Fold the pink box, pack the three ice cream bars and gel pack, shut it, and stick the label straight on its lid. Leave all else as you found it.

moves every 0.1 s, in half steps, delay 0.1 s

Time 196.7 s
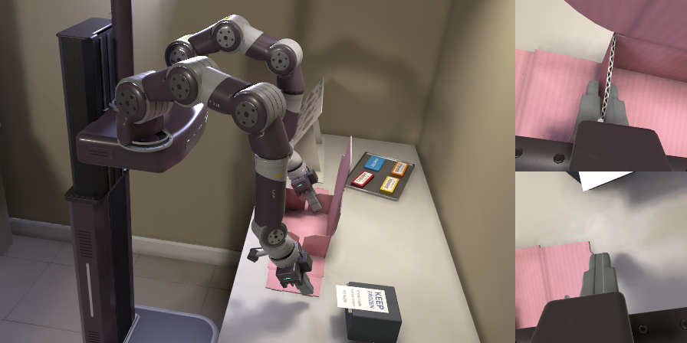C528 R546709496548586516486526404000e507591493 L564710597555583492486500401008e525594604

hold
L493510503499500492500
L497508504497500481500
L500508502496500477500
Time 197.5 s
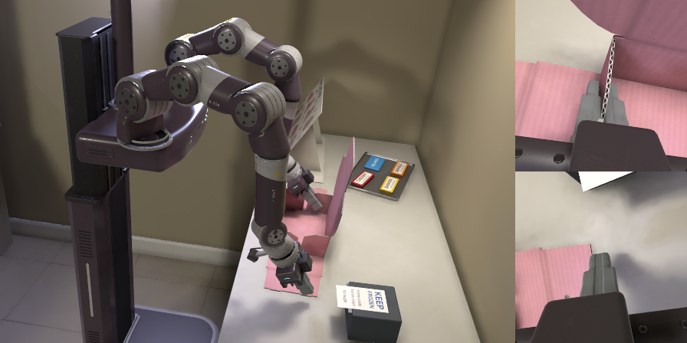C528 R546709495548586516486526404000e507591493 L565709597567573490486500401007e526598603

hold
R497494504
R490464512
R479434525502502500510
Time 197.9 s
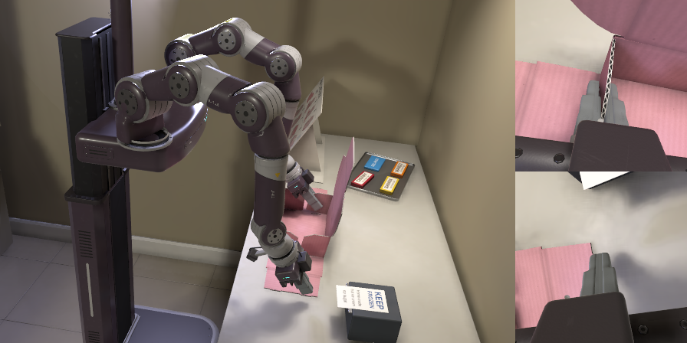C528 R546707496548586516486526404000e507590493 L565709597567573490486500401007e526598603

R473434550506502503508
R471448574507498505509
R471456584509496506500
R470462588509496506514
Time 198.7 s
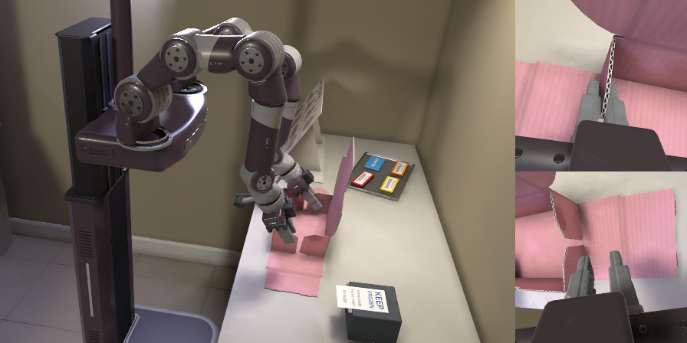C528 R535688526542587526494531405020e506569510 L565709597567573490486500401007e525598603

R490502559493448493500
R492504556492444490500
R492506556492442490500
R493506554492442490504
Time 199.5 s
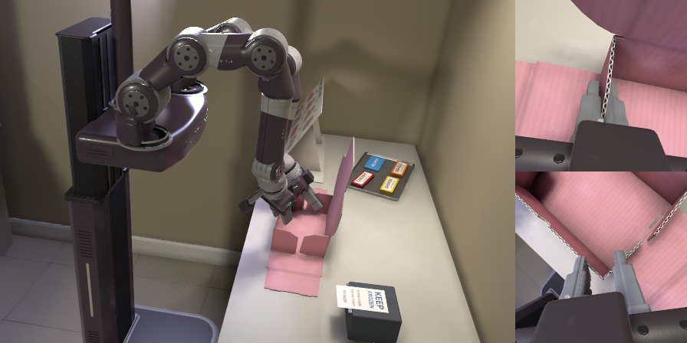C528 R531690550523588542571514431028e510571524 L565709597567573490486500401007e525598603

R493506552492444490500
R493506552490444490500
R494512548492450490500
R493520539493458493497
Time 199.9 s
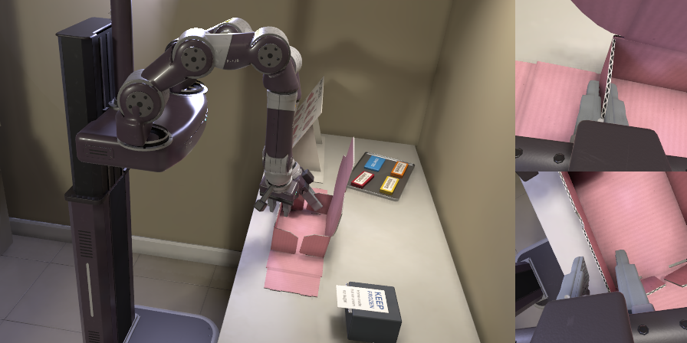C528 R530692561512590543594504467032e511572534 L565709597567573490486500401007e525598603

R496536526495472495500
R498550514498486498493
R499558506500496498500
R500558500
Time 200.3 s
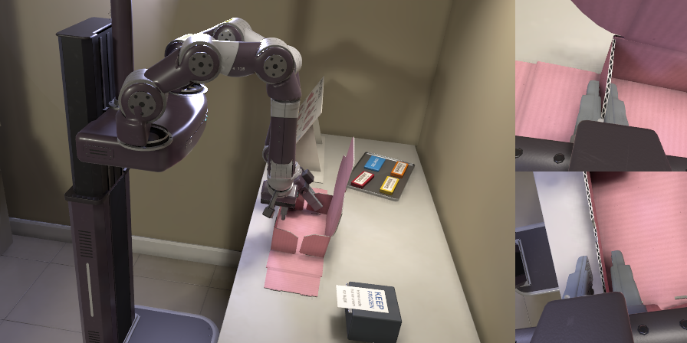C528 R529701566506590542599501485024e514579540 L565709597567573490486500401007e525598603

R498536500
R498512500500502500476
hold
hold
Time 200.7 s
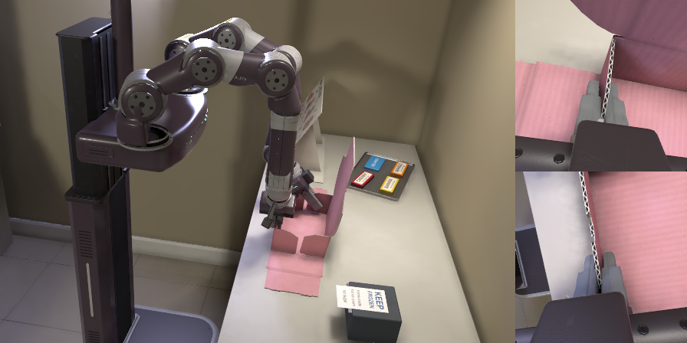C528 R529708566506590542599501484007e516587540 L565709597567573490486500401007e525598603

hold
L498510502500500500500
L505498497500502510500
L516486493503504519500
L530476491503502517500
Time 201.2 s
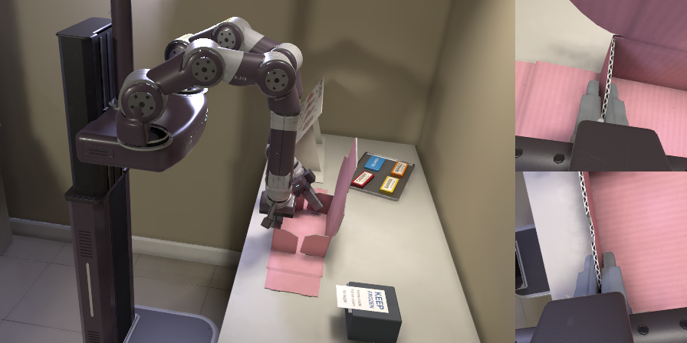C528 R529708566507590542599500483007e516587540 L566708597561579490484500401007e526594604

L540474493502500513500
R496500499498498498500 L546480494501500508500
R494500501 L546486494500500502518
R492500501498498498500 L529490495
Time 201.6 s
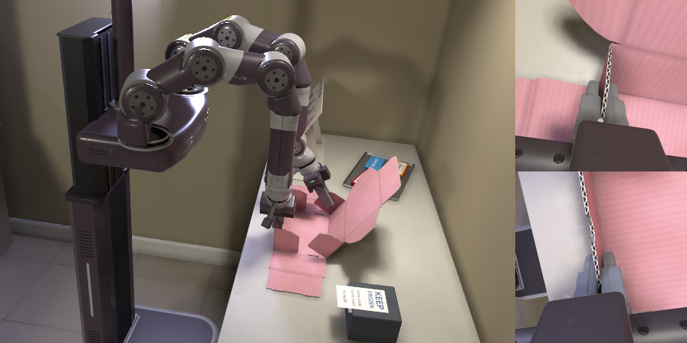C528 R530708566509590542599498483007e515587540 L574705595555583491484501401007e527590605

R494500501498498498500 L511494498
R496500501499500496500 L506492499
L511486498500500500500
L513482496
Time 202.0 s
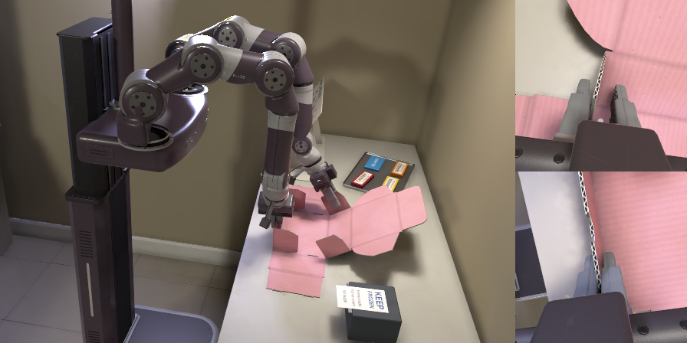C528 R529708566511590542599495484007e514587540 L578703595555583491484500401026e527590605

R496500499498498500500 L513482496
hold
L502496500
hold
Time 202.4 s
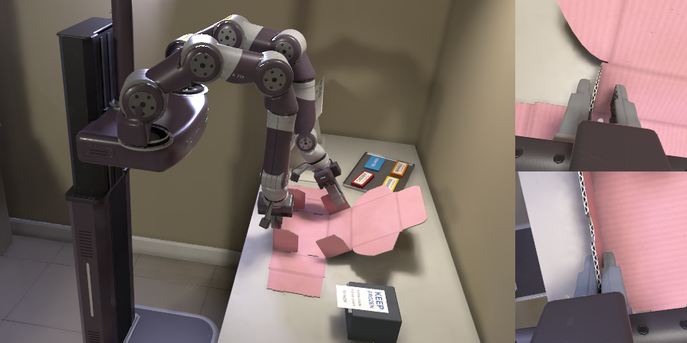C528 R529708566512590541599494484007e514587540 L580701594555583491484500401026e527587605

R496500501500500502500
hold
hold
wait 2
L506508501502500513500
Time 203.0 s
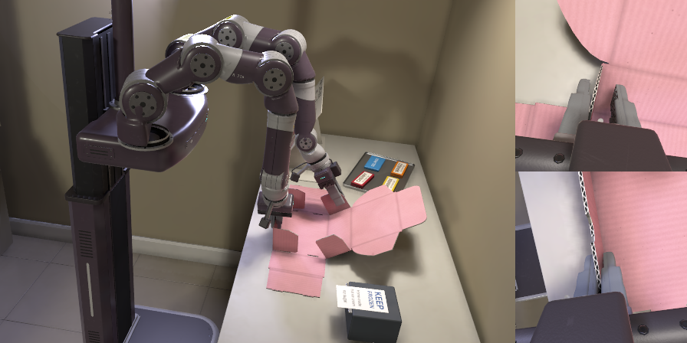C528 R529708566512590542599495484007e514587540 L580701594555583491484500401026e527587605

L512518500502500521474
L506514499502500514500
L500504500501500506500
hold
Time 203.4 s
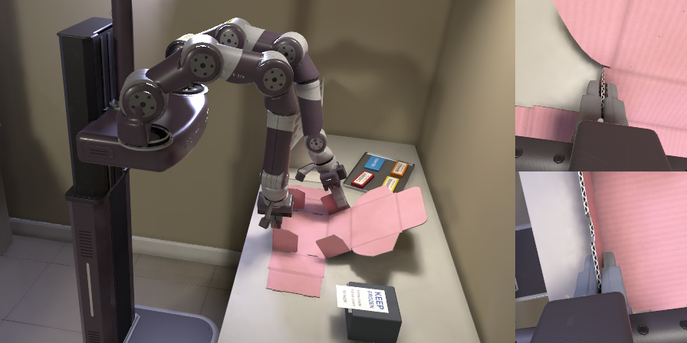C528 R529708566512590542599495484007e514587540 L582703594547588492484500401007e529589606

hold
hold
L494498501
L484496501499500494500
L469494503498500487500
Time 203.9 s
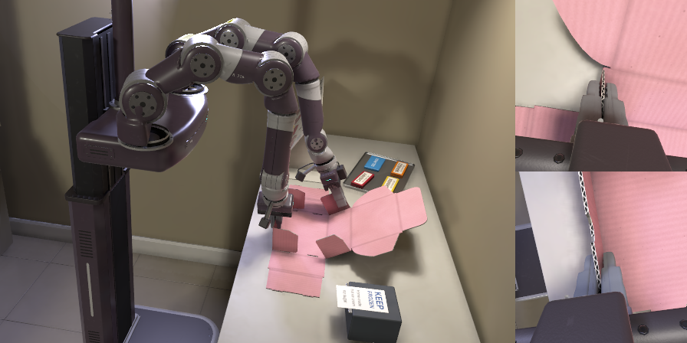C528 R529708566511590542599495484007e514587540 L582703594547588493484500401007e528589606

L461494503496500487500
L457496503497502491500
R506500501 L455500500497502491500
L457504501498502489500
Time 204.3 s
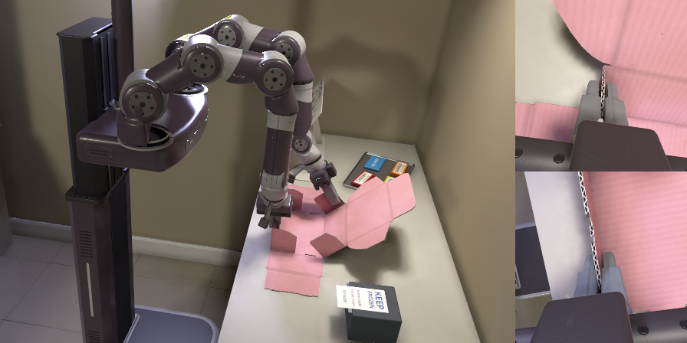C528 R528708566510590542599496485007e514587540 L576702595557582492485500401007e527588605

L457508503498504489500
L457512501498504489500
L459516501498502489500
L461516501499502492500
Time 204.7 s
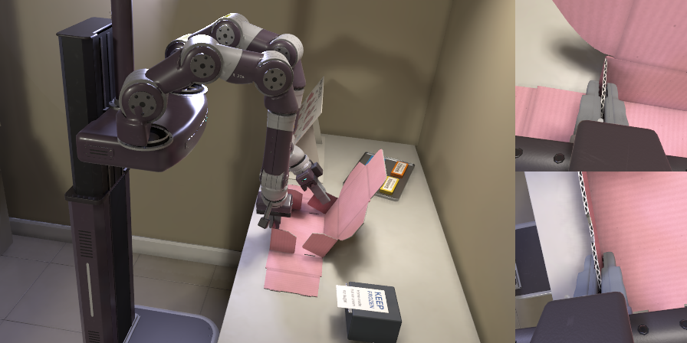C528 R528708565510590542599496485007e514587540 L569703596566575490485500401007e525591604

L472512499501504496500
hold
hold
L490504496
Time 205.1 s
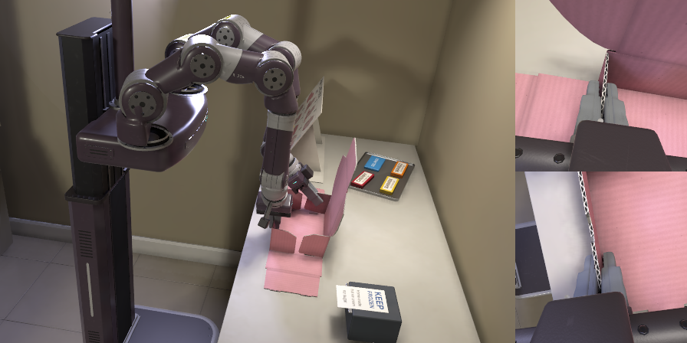C528 R528708565510591541599496485007e514587540 L565705597570570489485500401007e524595603

hold
R508498503499502494500 L490506496500504498500
R508498503499502492500 L488506498499504494500
R506498503499502492500 L488508498499502492500
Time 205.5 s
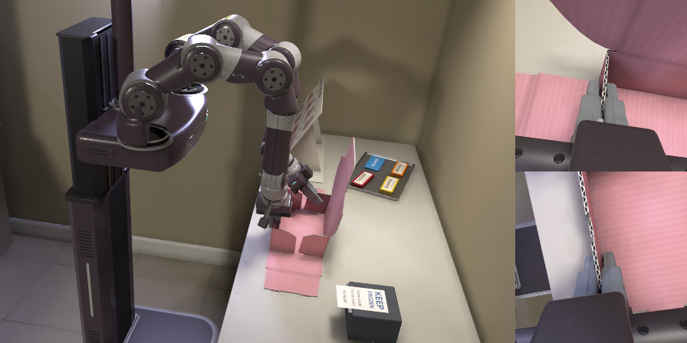C528 R528708565511590541599495485007e514587540 L565705597571569489485500401007e524596603

R506498503499502492500 L488506498499502492500
L489506496
L490504496
L492504497502504502500
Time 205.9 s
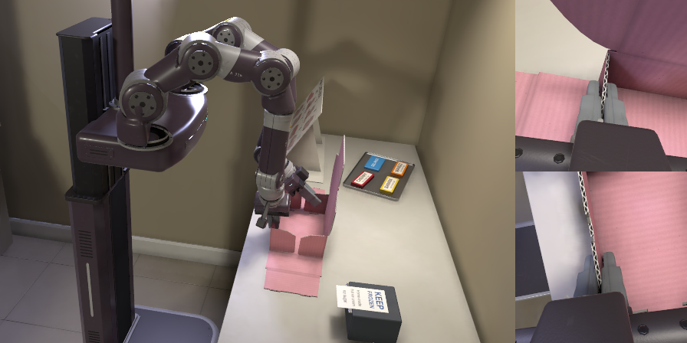C528 R528708565514590541599492485007e513587541 L564705597576563489486500401007e524600602

hold
hold
L492506497
L494508497500504500500
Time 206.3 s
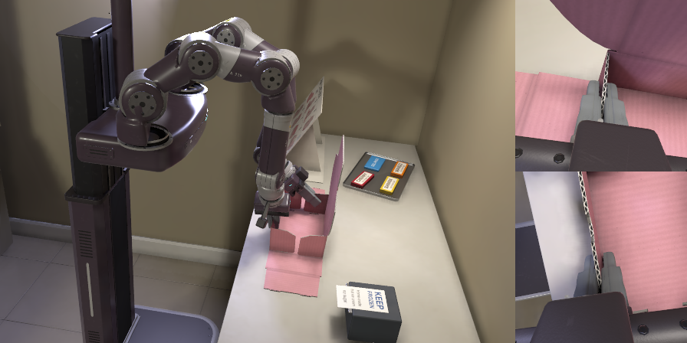C528 R528708565514590541599492485007e513587541 L564705597577563488485500401007e524601602

L494512497
R508498501500502498523 L496512499500502498500
hold
hold
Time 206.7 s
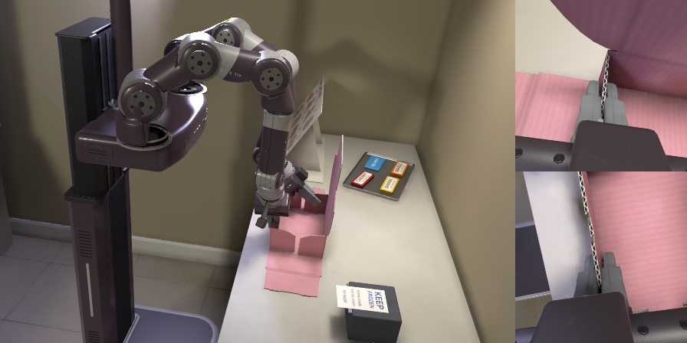C528 R528708566514590541598492484021e513587541 L564705597577562488485500401007e524602603

R502500500 L496514497
R500494500
R496464499500498502500
R494434497501500504500
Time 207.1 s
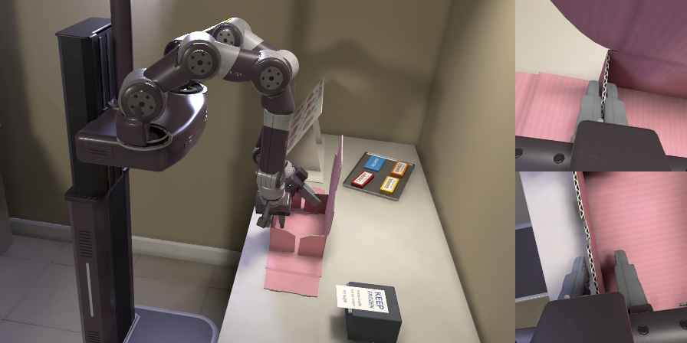C528 R528705566514590541598492485030e512584541 L564705597578562488485500401007e524602602

R493432491503508507500
R497444481505516509494
R502462468508532512500
R506478456510546512494
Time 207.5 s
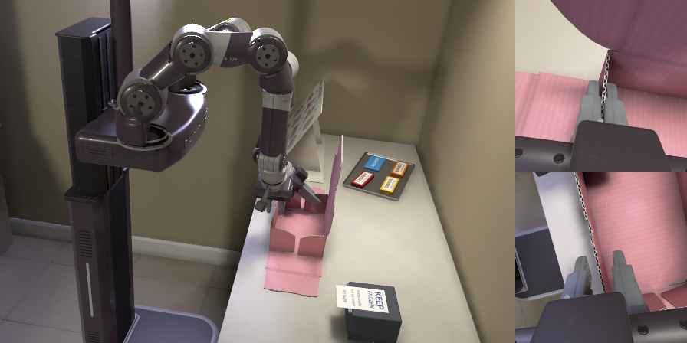C528 R528693563514590542597496475024e510574538 L564705597578562488485500401007e524602602

R509488451512552512500
R509492447512554512496
R509492449512554512500
R507492448510556512496
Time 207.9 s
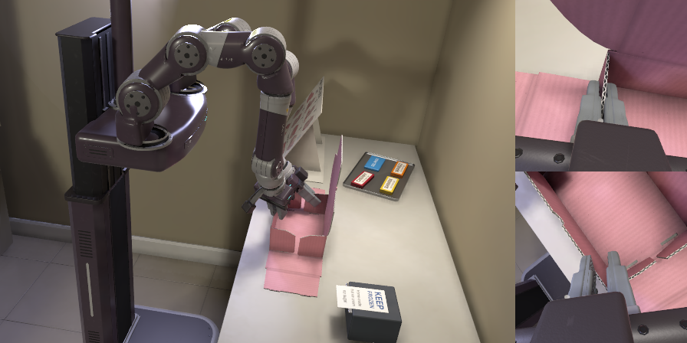C528 R529690551524587542576510436016e509571526 L564705597577562488485500401007e524602603

R509492449510556512500
R509494449510554512497
R509494449510554510500
R509492449512556510500
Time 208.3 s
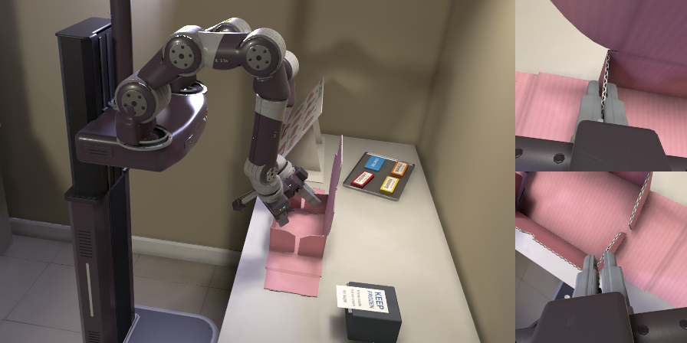C528 R531689541532587538546521414009e508570520 L564705597577562488485500401007e524602603

R509492449512556512500
R509494449510554512491
R512500445507548509500
R515506438505540505500
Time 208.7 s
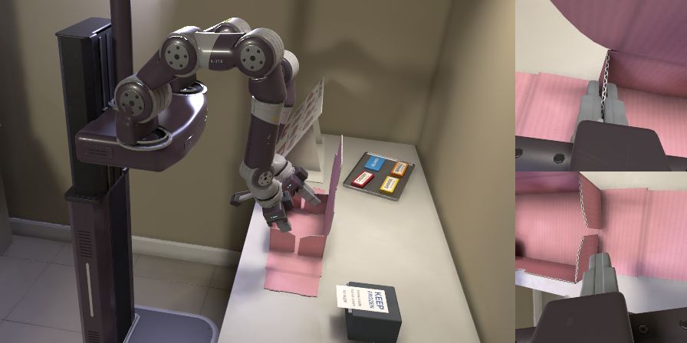C528 R533688529539587530505531405000e506569513 L564705597577562488485500401007e524602603

R519514428502528500500
R522524421496518499500
R525532417492510497500
R527536413491504494500
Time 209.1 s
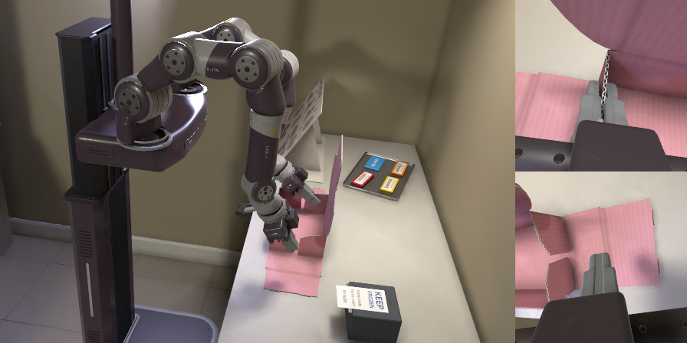C528 R538693511544587522486531406000e505574502 L564705597577562488485500401007e524602603

R527540415491502494500
R523544427491502494500
R514554454
R505558481
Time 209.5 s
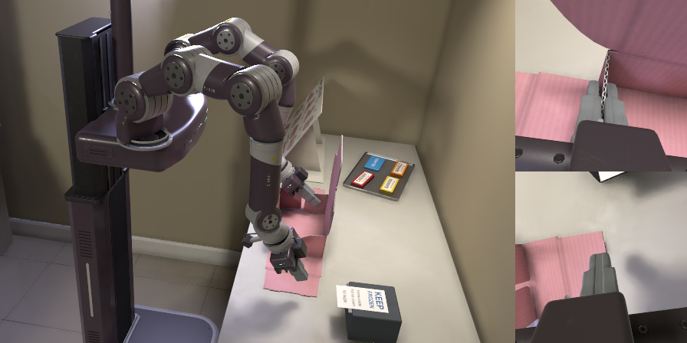C528 R543703496548586517486527405000e504586492 L564705597577562488485500401007e524602603

R503538494
R500512500
hold
hold
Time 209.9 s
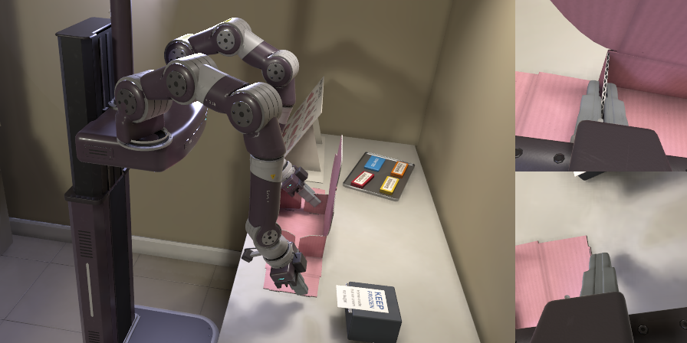C528 R543708495548586517486526405000e505590491 L564705597577562488485500401007e524602603

R500508502498500500500 L498512500496502501500
R499516504 L498512502489502502500
R499518504 L497512504486502502500
R499516506 L497512506486502502500
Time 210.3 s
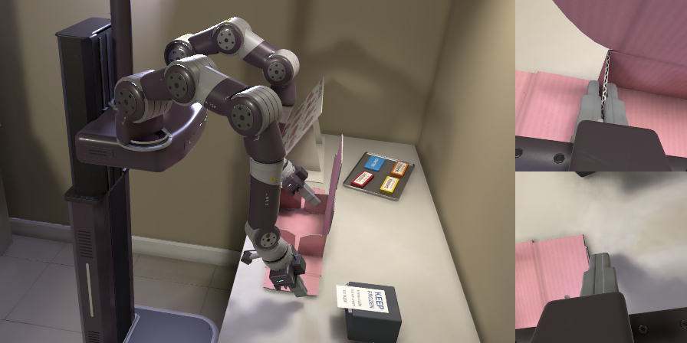C528 R543711495548586516486526404000e505592492 L564705597577562485485496401007e524601604

R501516518 L497512504490502500500
R504514533
R506504538 L496512499504500499500
R505488539 L496512497511500498500
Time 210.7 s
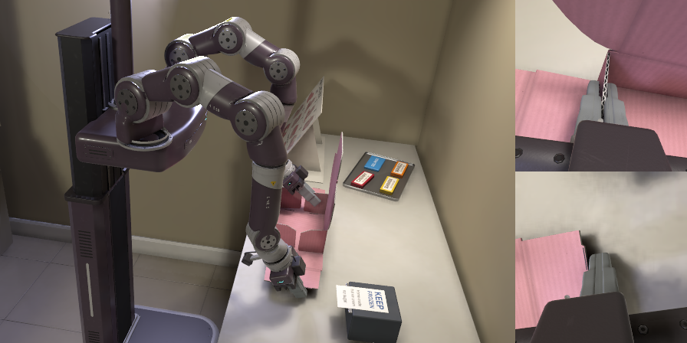C528 R544714500548586516486526404000e507596494 L564705598576562482484492402007e525602607

R504466547506500499500 L497512495511500498500
R505446554511498498500 L497512493509502497500
R506442562512496500500
R508442560510498500510
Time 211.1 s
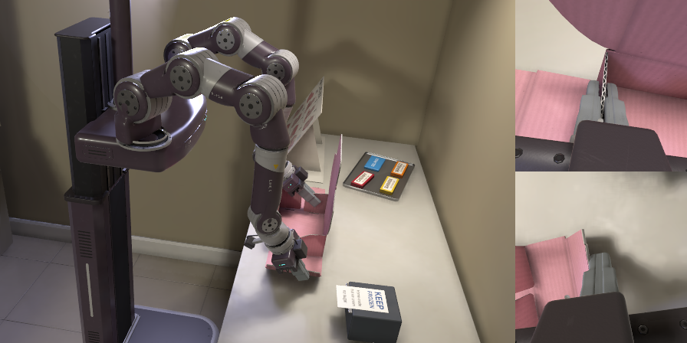C528 R545705508549585519485530406000e508589500 L564706597577563489486499401007e524601603

R508442558506498499507
R508444560504498499540
R509450563504498499539
R511460567504498501540
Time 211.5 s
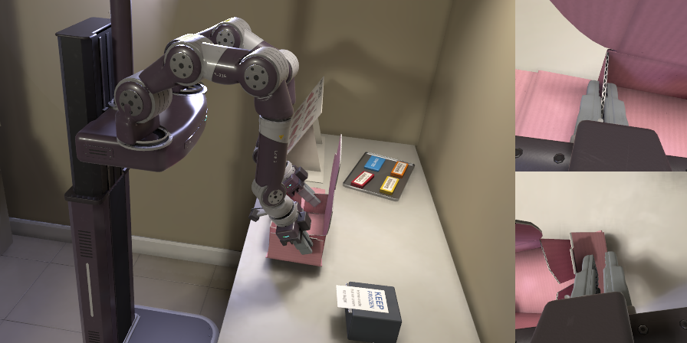C528 R546693521549584522486533407027e509577509 L564706597577563489486500401007e524601603

R512480573502500500533
R511502577502500498500
R512520573504500499500
R509532565504498499497
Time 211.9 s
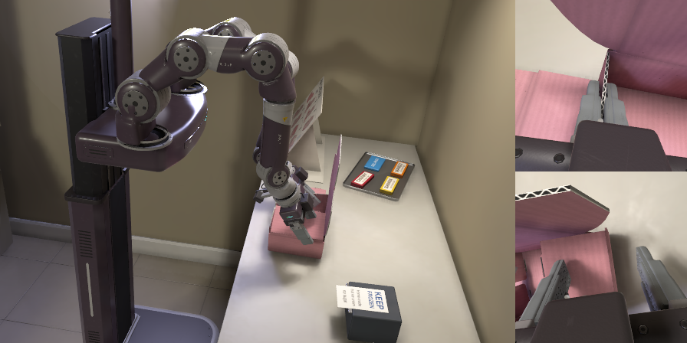C528 R549690536550584523486535407074e510573522 L564706597577563488485500401007e524601603

R505540554502498500500
R503544539498500502489
R501542518483500503500
R498536502469498505488
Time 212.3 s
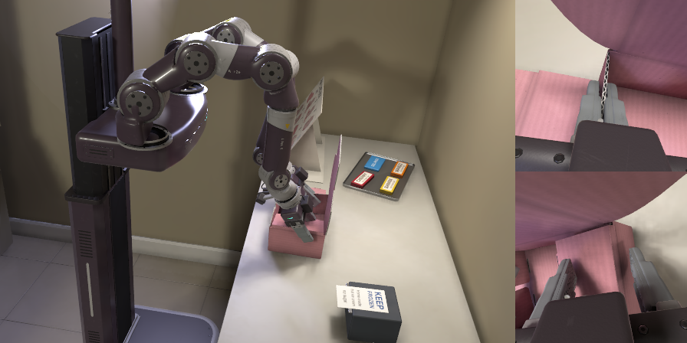C528 R551699547550584523485534407060e514581532 L564706597577563488485500401007e524601603

R497540491464500506500e508528548
R496548489466500506494e511534544
R496538489475500504500
R495526491485500504495
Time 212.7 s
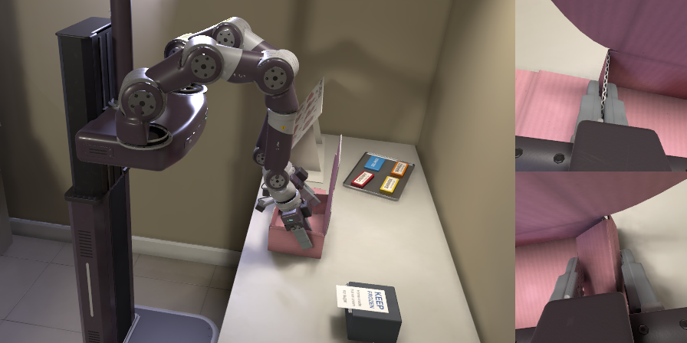C528 R550709545546589501485508401043e515589543 L564706597577563488485500401007e524601602

R498516489491500503500
R498514489494500501489
R496512485492500501500
R497510483492500501490
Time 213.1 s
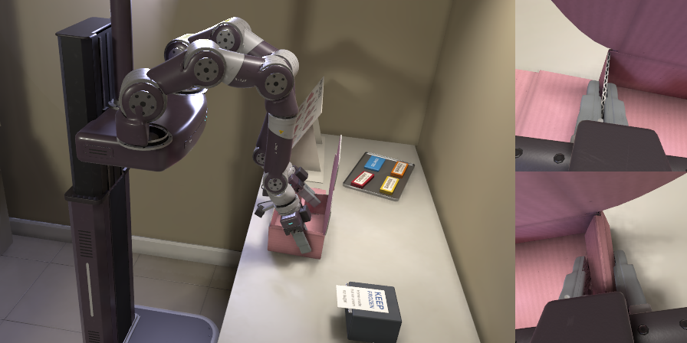C528 R550711544545589496486503401028e516591544 L563706597577563488484500401007e524601602

R497506481494502501472
R499502480
R498502486
hold
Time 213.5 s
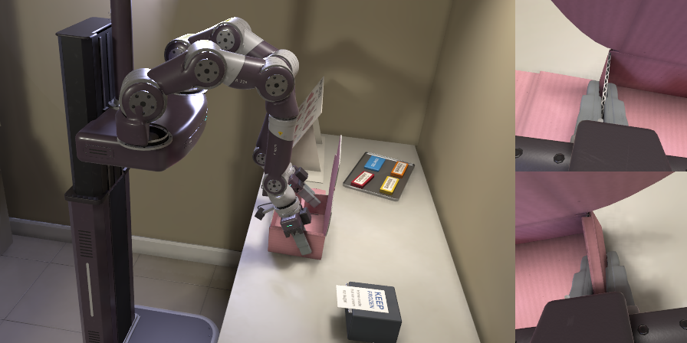C528 R550712541545589493485500401014e516591544 L563706597577563487484500401007e524601602

hold
R495500493
hold
hold
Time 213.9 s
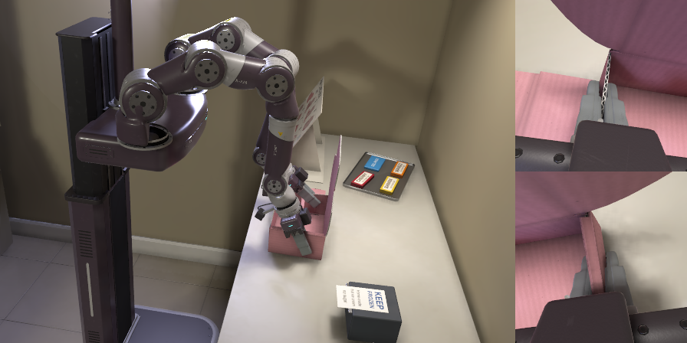C528 R550712541545589493484500401013e516592544 L563706597577563487483500401007e524601602

R497500493500498500500
hold
hold
hold
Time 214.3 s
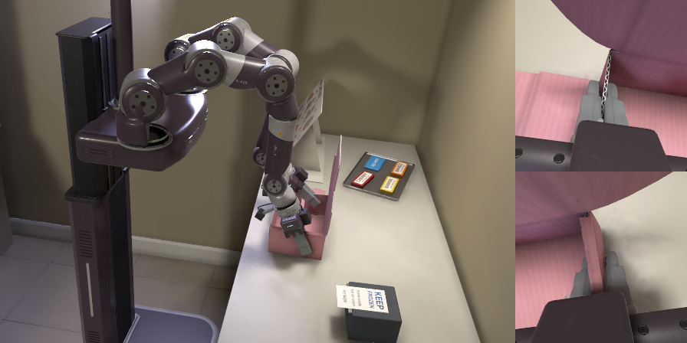C528 R550712541545589492485499401012e516592544 L563706597577563487483500401007e524601602

R497506495500498500507
R497514495
R497520495
R496524497
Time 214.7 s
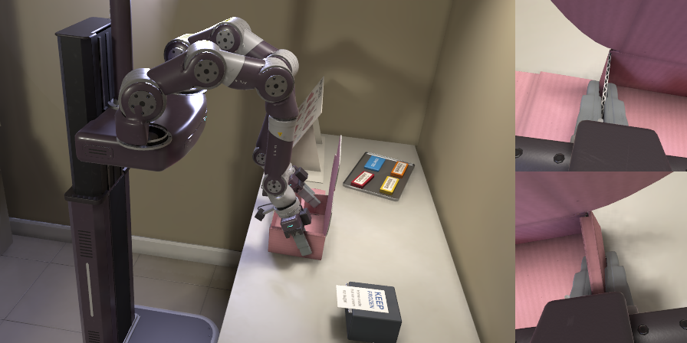C528 R550712541545589493485499401013e516592544 L563706597577563487483500401007e524601602

R496528497
R498530500
R498530500500498498507
R498528498
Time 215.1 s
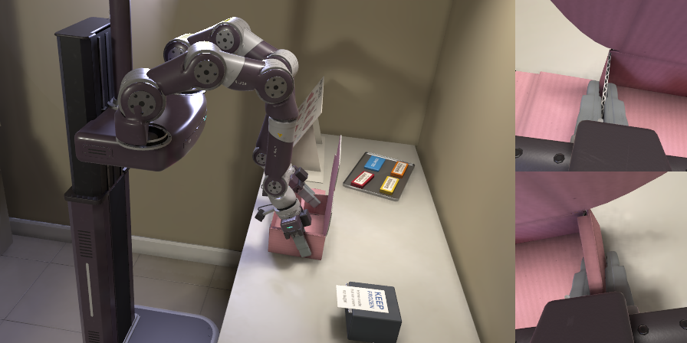C528 R550713541544590492484499401014e516593544 L563706597577563487483500401007e524601603

hold
hold
hold
R497522491499498496490 L499510496498498498518
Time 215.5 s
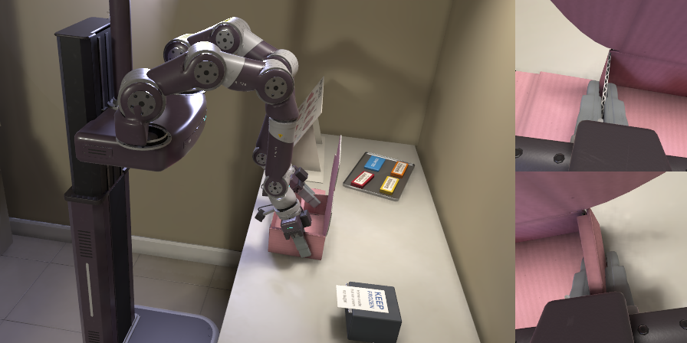C528 R550713541543590493484500401014e516593543 L563706597577563487483500401007e524601603

R493518484 L494506489500498500500
R489512470499500496500 L477486478500498512500
R486508453 L458458464500500524500
R486508443 L449442453499500530500
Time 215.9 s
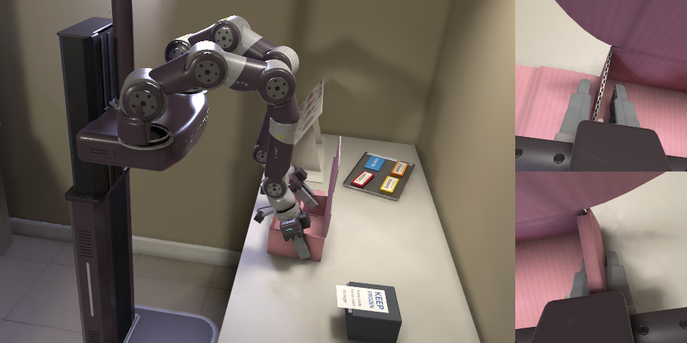C528 R549713538543590493484500401013e516593541 L560704594571569488484499401025e523598600

R486508439 L449442453498500532494
R488508439 L463452469500502526500
R490508441 L481464493501502518490
R491508448 L502478521498500510500
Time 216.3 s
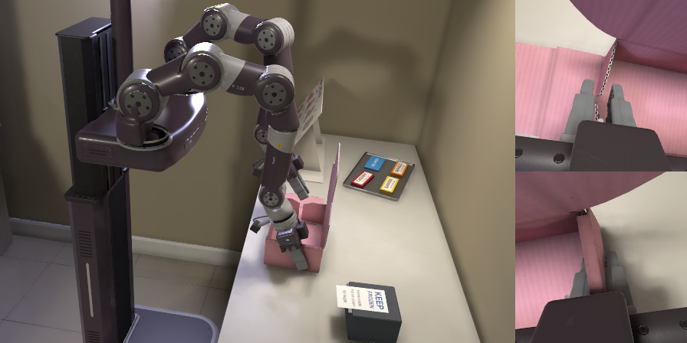C528 R546713525543590493484500401013e516592531 L550693586556582487483496401007e517578595

R492508454 L515488543497500506494
R494508466 L520498560495500505500
R496508477 L522508571491500507500
R498508487 L525520577486502510500
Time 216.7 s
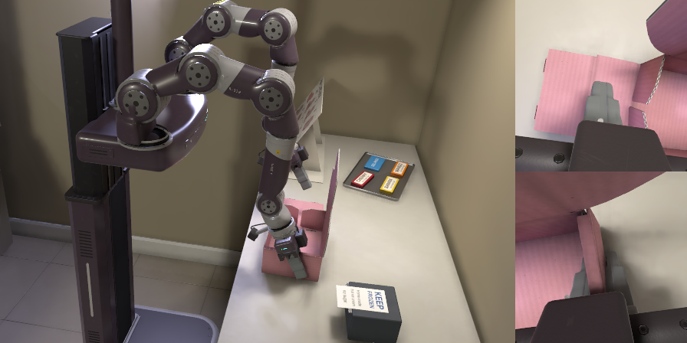C528 R545713517543590493484500401013e515592522 L554691597551584484484492402000e519574605

L526528582484502511500
L525532579482500511500
L519540568484502511500
L511552542490502508500
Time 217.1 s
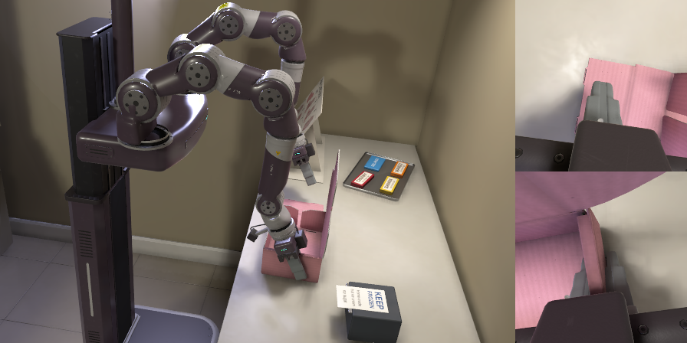C528 R545713516543590493484500401013e515592521 L560698614544586473484478404000e526579627

L503556517495500503500
L500536502
L496512497
L496500497
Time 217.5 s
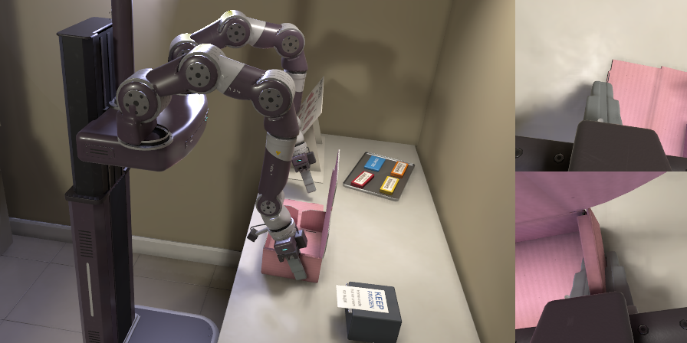C528 R545713516543590493484500401013e515592521 L561708619541586470484474405000e529589635

hold
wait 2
L499498496
L501498496
L501500496
